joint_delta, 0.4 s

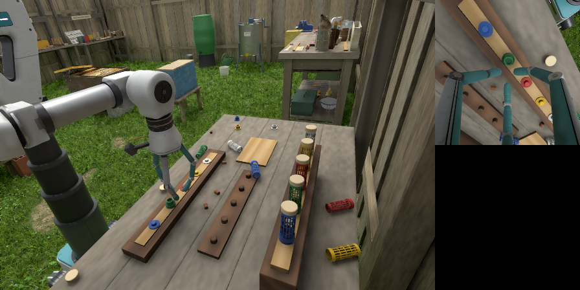R joints 67 21 -86 101 68 -88 -34, 529 27 865, 0 2 -100, -40 92 2, 28, tips 0 -20 200, 17 10 199, -17 10 199. Torso joints 427. Base. Camera 883 -370 1303, -41 76 -51, 90 43 -9

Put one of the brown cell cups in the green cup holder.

R515307511210504514540501t500500500i500500500m499501500 B500500500
